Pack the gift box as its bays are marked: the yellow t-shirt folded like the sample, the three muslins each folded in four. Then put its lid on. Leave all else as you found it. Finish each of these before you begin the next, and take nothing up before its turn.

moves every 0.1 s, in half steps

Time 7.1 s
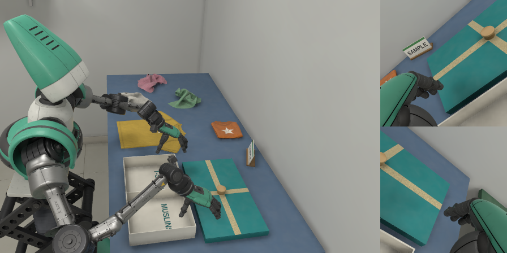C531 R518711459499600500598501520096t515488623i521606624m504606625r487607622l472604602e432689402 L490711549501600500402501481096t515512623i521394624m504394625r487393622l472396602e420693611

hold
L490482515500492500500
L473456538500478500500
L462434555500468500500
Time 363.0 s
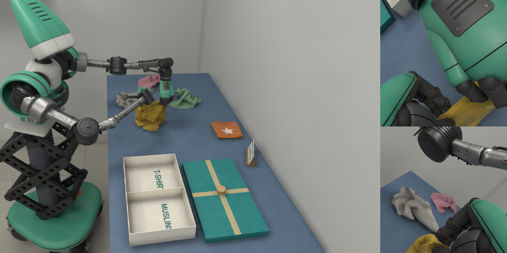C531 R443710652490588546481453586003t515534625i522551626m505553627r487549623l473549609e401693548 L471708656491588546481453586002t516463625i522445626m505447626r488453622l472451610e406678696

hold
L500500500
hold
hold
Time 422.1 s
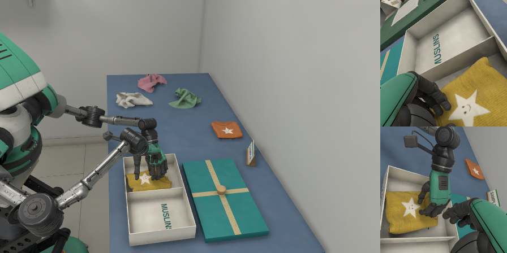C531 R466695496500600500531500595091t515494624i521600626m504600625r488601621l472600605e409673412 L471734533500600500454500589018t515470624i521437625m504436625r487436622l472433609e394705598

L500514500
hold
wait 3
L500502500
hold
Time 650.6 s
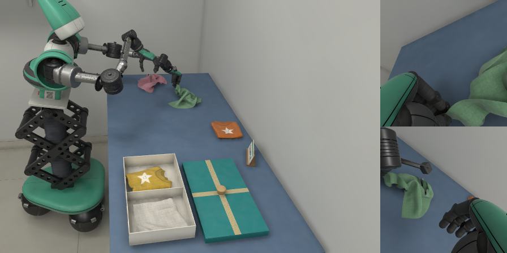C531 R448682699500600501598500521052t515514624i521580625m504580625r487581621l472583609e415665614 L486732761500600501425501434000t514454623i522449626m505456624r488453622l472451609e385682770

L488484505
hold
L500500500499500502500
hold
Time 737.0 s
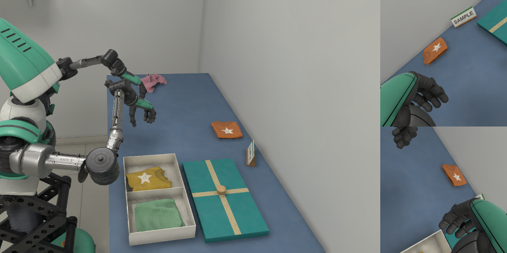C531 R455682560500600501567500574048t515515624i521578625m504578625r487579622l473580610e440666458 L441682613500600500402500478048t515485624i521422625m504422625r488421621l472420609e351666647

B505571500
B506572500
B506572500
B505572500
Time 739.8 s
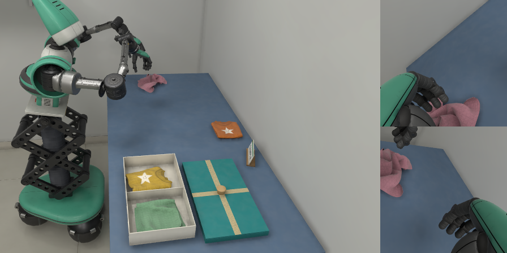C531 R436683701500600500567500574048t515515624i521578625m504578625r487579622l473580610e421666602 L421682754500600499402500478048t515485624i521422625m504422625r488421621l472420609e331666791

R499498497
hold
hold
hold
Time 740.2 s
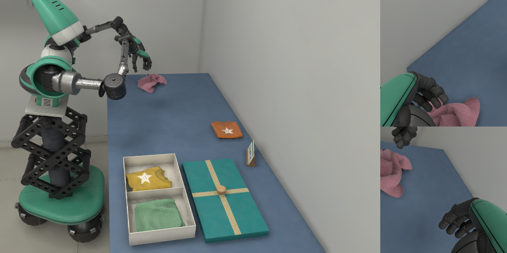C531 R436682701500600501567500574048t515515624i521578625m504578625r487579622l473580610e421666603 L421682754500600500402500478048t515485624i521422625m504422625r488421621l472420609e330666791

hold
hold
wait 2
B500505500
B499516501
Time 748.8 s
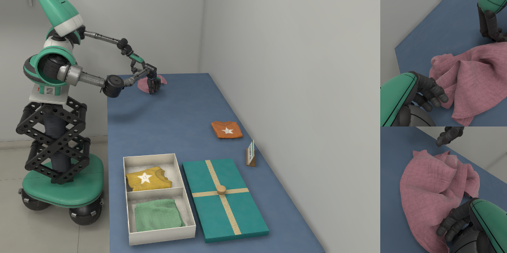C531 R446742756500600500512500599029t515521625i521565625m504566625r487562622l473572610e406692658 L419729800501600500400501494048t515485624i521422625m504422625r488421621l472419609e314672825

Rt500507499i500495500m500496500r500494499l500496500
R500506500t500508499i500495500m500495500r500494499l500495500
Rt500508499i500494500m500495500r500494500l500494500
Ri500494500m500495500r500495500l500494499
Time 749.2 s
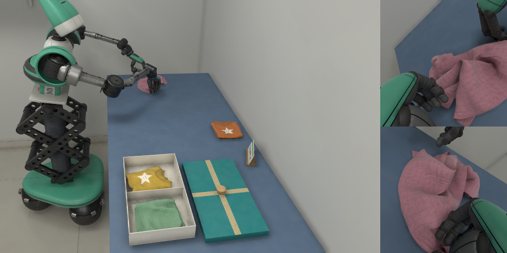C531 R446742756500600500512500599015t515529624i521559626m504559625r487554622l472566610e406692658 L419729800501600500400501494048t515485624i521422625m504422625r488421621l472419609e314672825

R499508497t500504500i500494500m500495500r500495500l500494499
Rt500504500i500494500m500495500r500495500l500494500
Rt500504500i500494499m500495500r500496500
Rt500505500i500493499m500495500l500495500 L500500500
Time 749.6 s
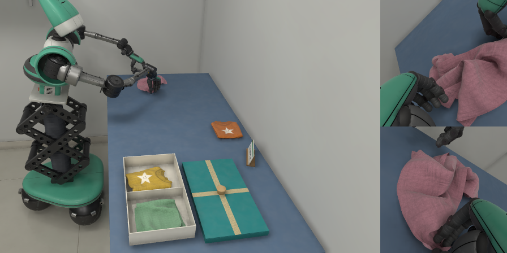C531 R446742756500600501512499599005t515533624i521552626m504554625r487548622l472559609e406692658 L419729800501600500400501494048t515485624i521422625m504422625r488421621l472419609e314672825

Rt500506500m500494500l500494500
Rt500506500m500495500l500494500
Rt500504500i500499500m500497500l500494500
Rt501519494i499491497m501495497l501495500
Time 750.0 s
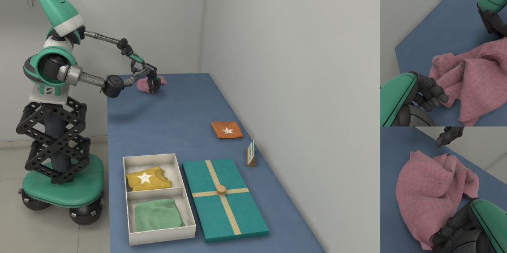C531 R446742756500600500512500599000t515534626i521549625m503550626r487547622l472552609e406692658 L419729800501600500400501494048t515485624i521422625m504422625r488421621l472419609e314672825

Rt504534484i498483492m502490494
Rt506544475i497477487m502487492
R500508500i497477488
Rt505542476
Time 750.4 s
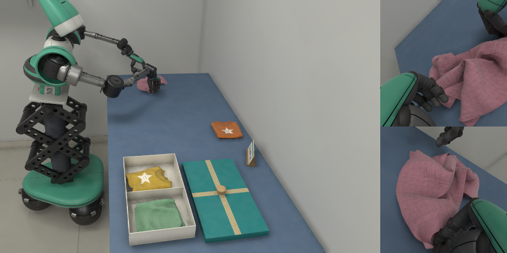C531 R446742756500600500512500599000t515538624i521549625m504549625r487547622l473549610e406692658 L419729800501600500400501494048t515485624i521422625m504422625r488421621l472419609e314672825

R500506500
Rm502488494
hold
R499508497
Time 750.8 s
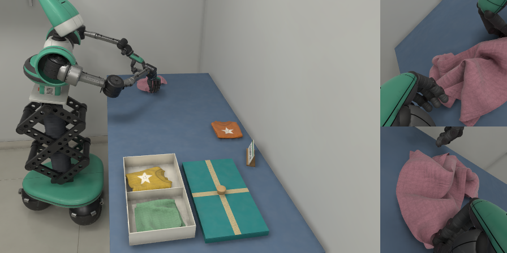C531 R446742756500600500512500599000t515540624i521549625m504549625r487547622l473549609e406692658 L419729800501600500400501494048t515485624i521422625m504422625r488421621l472419609e314672825

hold
R498508499
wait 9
R496496482499508502500 L497482496
R495484466499516502500 L496464491502498501500
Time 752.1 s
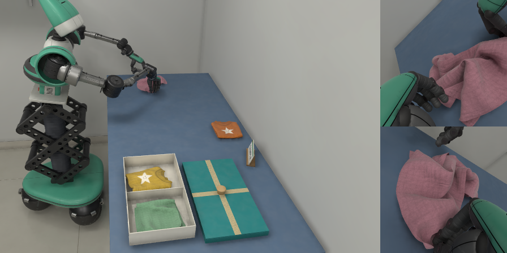C531 R446742755500600500514500599000t515540624i521549625m504549626r487547622l473549609e407692656 L419728800501600500400501494048t515485624i521422625m504422625r488421621l472419609e314672825

R496474457500520500500 L495450488502496501500
R494472456500520500500t507538478 L494454486502494501500
R490480454500522500500m501485492 L495468488
R490490451500524500500t507535479 L496486486499498502500
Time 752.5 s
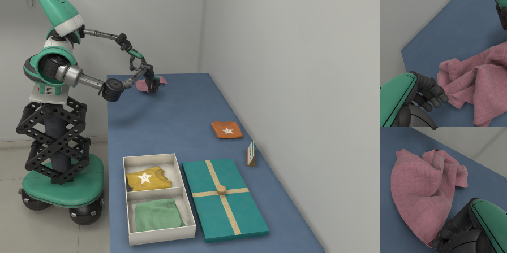C531 R445737746500600500528500596000t513544623i521546624m504551627r487547622l473549609e408692645 L418720798501600501400501491048t515485624i521422625m504422625r488421621l472419609e313671825

R490498447500524500500 L498496487499498502500
R491498445500524500500 L499498486500498500500
R488496446499524502500 L499496486500498500500
R487496448499524502500 L499496486500498500500
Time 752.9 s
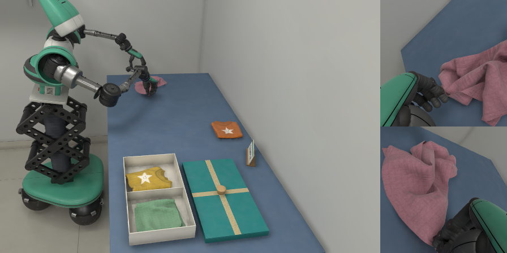C531 R442736735500600500544500590000t513544622i521545624m503551627r487547622l473549609e406693633 L418719795500600500401500490048t515485624i521422625m504422625r488421621l472419609e314671825

R490498447500524500500e491496448 L499496488500496500500
R490498447500524500500 L499498486
R490500442499524502500 L500498482500498500500
R489500440499524502500 L501498478
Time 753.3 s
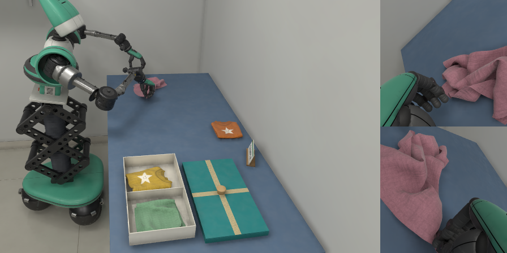C531 R440736724500600500559500581000t512544622i521545624m503551627r487547622l473549609e404692622 L418719792500600500401500488048t515485624i521422625m504422625r488421621l472419609e315672825

R487500439500524500500 L501498476500498500500
R487500439500522500500 L501498473
R489500440500522500500 L501500473500498500500
R493500442499522502500 L501500476e511498501
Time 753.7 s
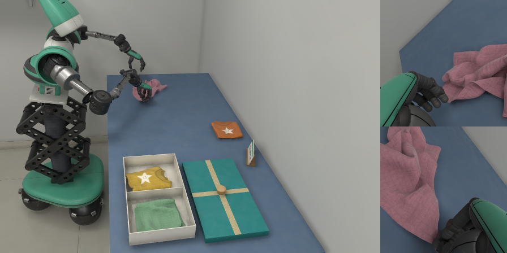C531 R438736712500600501571499570000t512544622i521545624m503551627r487547622l473549609e399693611 L418718787500600500401500487048t515485624i521422625m504422625r488421621l472419609e318674824

R493500462499514502500 L500500487e507500499
R497500485 Le503498499
L498502499
hold
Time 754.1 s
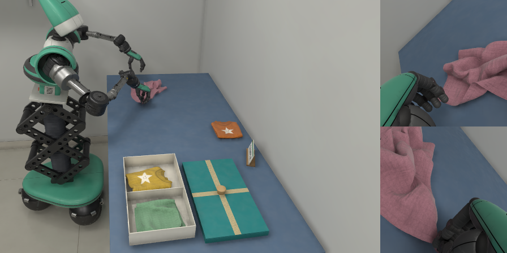C531 R437736707500600501576500566000t512545622i521545624m503552628r487547622l473549609e397692608 L418718785500600500401500486048t515485624i521422625m504422625r488421621l472419609e319673824

hold
hold
L528498494500504500500
L557496492500508500500
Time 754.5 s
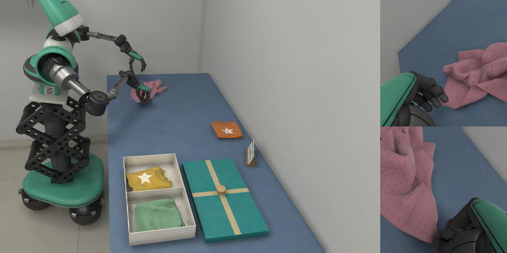C531 R437736707499600501575500566000t512545622i521545624m503552628r487547622l473549609e397692608 L421718784500600500401500488048t515485624i521422625m504422625r488421621l472419609e321674824

L575494488500510500500
L575492488500510500500
L571492486499512497500
L570492487499512497500
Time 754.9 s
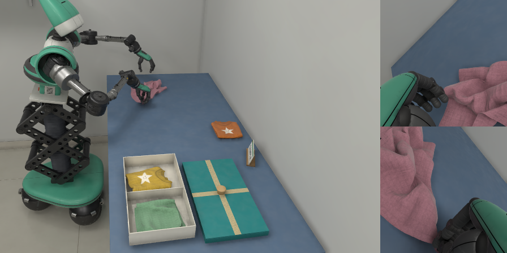C531 R437736707499600500575500566000t512545622i521545624m503552628r487547622l473549609e397692608 L436717782500600500400500496048t515485624i521422625m504422625r488421621l472419609e335680820

L570494487501510498500
L572496488501510498500
L567508486501512498500
L562520485499512497500
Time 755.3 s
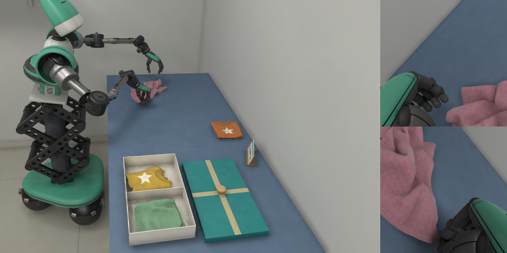C531 R437736707499600500575500566000t512545622i521545624m503552628r487547622l473549609e397692608 L450717779500600500400500504048t515485624i521422625m504422625r488421621l472419609e347683814

L559528484501512498500e546508473
L558528485500512500500
L559528484500512500500
L559528484499512497500
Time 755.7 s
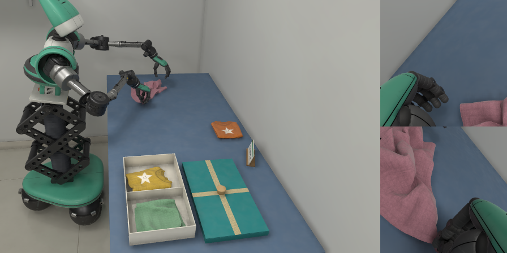C531 R437736707499600500575500566000t512545622i521545624m503552628r487547622l473549609e397692608 L462723776500600500401500513048t515485624i521422625m504422625r488421621l472419609e358685808

L557530483501512498500
L553528485501512498500
L535518489
hold
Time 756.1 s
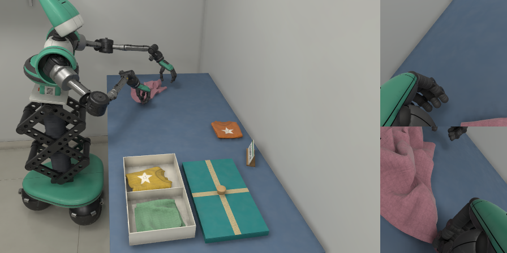C531 R437736707499600500575500566000t512545622i521545624m503552628r487547622l473549609e397692608 L471728773500600500402500519048t515485624i521422625m504422625r488421621l472419609e366686800

hold
hold
hold
L503514499
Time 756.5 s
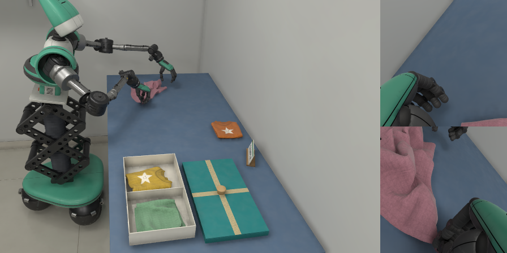C531 R437736707499600500575500566000t512545622i521545624m503552628r487547622l473549609e397692608 L471728773501600500402501519048t515485624i521422625m504422625r488421621l472419609e366686800

L505530498
L504540497
L503540499
L503540499498500499500
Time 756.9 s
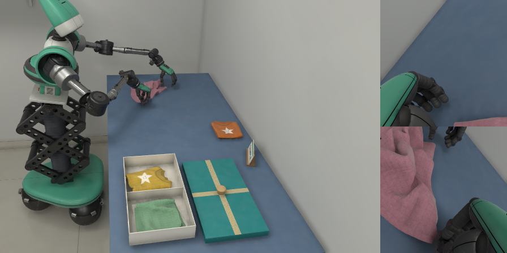C531 R437736707499600500575500566000t512545622i521545624m503552628r487547622l473549609e397692608 L472736773501600500402501519048t515485624i521422625m504422625r488421621l472419609e366689798

L504536497
L504524497
hold
hold
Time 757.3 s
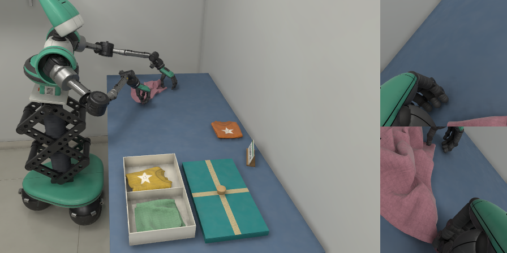C531 R437736707499600501575500566000t512545622i521545624m503552628r487547622l473549609e397692608 L473740773501600499402501519048t515485624i521422625m504422625r488421621l472419609e366691797

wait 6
L500502500
L500504500
L498506499
L498506499
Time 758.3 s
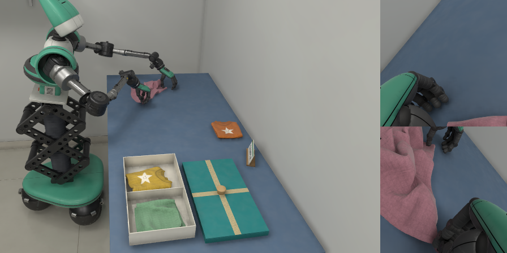C531 R437736707499600500575500566000t512545622i521545624m503552628r487547622l473549609e397692608 L473740773501600499402501519048t515485624i521422625m504422625r488421621l472419609e366691797

L497508501
L500510500t500500501
hold
Lt501500501
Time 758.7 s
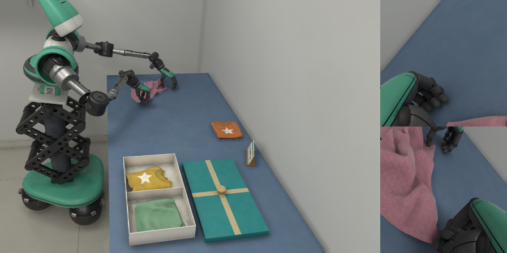C531 R437736707499600501575500566000t512545622i521545624m503552628r487547622l473549609e397692608 L473740773501600499402501519048t514485624i521422625m504422625r488421621l472419609e367691796

L499510502
hold
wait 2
L499508502502500501500
L499508502501500503500
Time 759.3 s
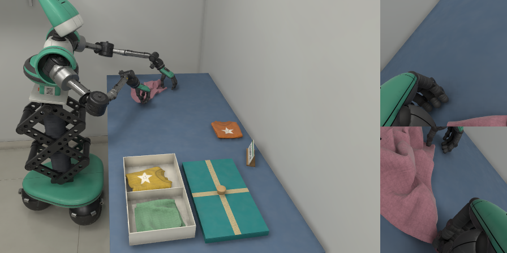C531 R437736707499600501575500566000t512545622i521545624m503552628r487547622l473549609e397692608 L473740773500600500402500519047t515484625i521422625m504422625r488421621l472419609e367691796

L500508500
hold
Lt501501500
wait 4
L498508499502500501500
hold
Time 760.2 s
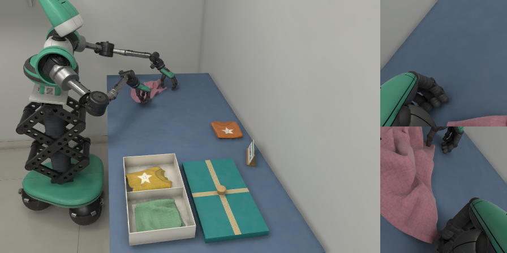C531 R437736707499600501575500566000t512545622i521545624m503552628r487547622l473549609e397692608 L473741773499600500402499519047t515485624i521422625m504422625r488421621l472419609e367691796

hold
hold
Lt500495500i500505500m500505500r500505500l500505500
hold
Lr500505500l500505500
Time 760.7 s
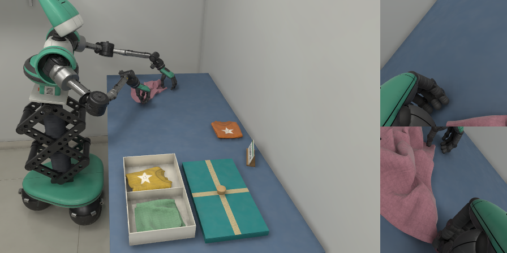C531 R437736707499600501575500566000t512545622i521545624m503552628r487547622l473549609e397692608 L473741773499600501402499519041t514483624i521426625m504426625r488426622l472424609e368691795

L499508502t501495500i500504500m500505500r500505500l500505500
Li500504500r500505500l500505500
Lt501495500i500504500m500504500r500505500l500505500
Lt500495500i500504500m500504500r500505500l500505500
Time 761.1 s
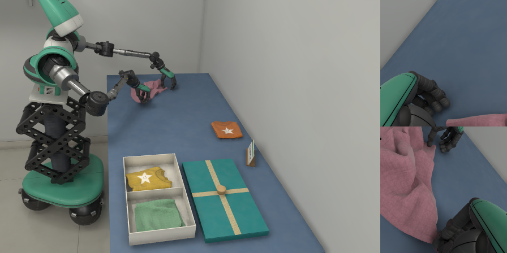C531 R437736707499600501575500566000t512545622i521545624m503552628r487547622l473549609e397692608 L473741773499600500402499519035t515481624i521431625m504431625r488431622l472430609e368691796

Lt500495500i500504500m500504500r500505500l500505500
Lt500494500i500504500m500504500r500505500l500505500
Lt500494500i500504500m500504500r500505500l500505500
Lt500494500i500504500m500504500r500505500l500505500
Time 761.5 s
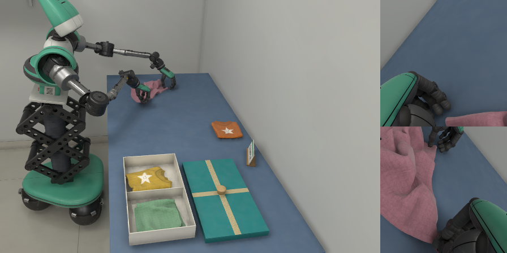C531 R437736707499600501575500566000t512545622i521545624m503552628r487547622l473549609e397692608 L473740773499600500402499519026t514477625i521436625m504436625r488438622l472436609e368691796

Lt500493499i500504500m500504500r500505500l500505500
Lt501493499i500504500m500505500r500505500l501505500
Lt501493500i500504500m500505500r500505500l501505500
Li500504500m500505500r500505500l500505500
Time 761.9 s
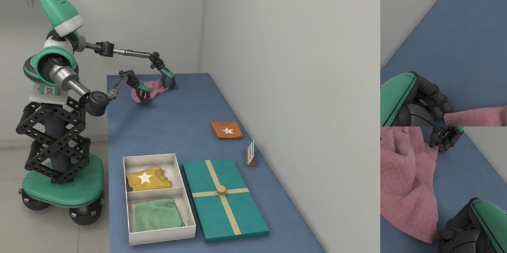C531 R437736707499600501575500566000t512545622i521545624m503552628r487547622l473549609e397692608 L473741773499600500402499519016t515471624i521440625m504441625r488443622l473441609e368691796

Lt500496500i500504500m500505500r500505500l500505500
L500508500t500494500i500504500m500505500r500505500l500505500
Lt500494500i500505500m500505500r500505500l500505500
Lt500494500i500505500m500505500r500505500l500505500
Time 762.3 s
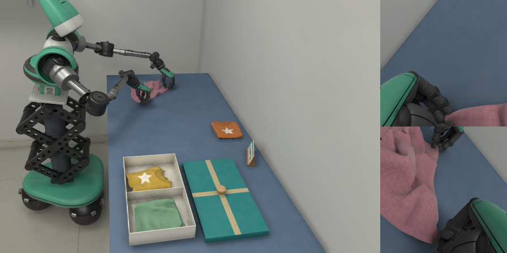C531 R437736707499600501575500566000t512545622i521545624m503552628r487547622l473549609e397692608 L473740773499600500402499519005t515466625i521445625m504447625r488449622l472448609e368691796

Lt500493500i500505500m500505500r500504500
Lt501493500i500505500m500505500
Lt501492500i500506499
L499508502499500502500t502488497i499506498m500503499
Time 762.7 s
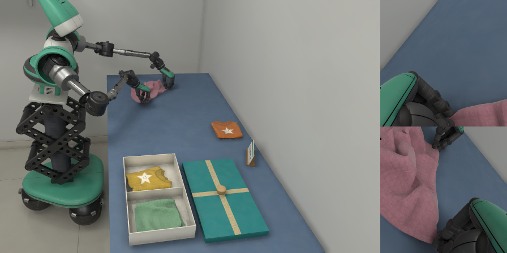C531 R437736707499600501575500566000t512545622i521545624m503552628r487547622l473549609e397692608 L473740773499600500402499519000t514463626i521448626m504452626r488453622l472451609e368691796

Lt504472488i498515494m500508496
Lt506458477i497523489m501512493
Lt507455474i498524488m502513493
hold
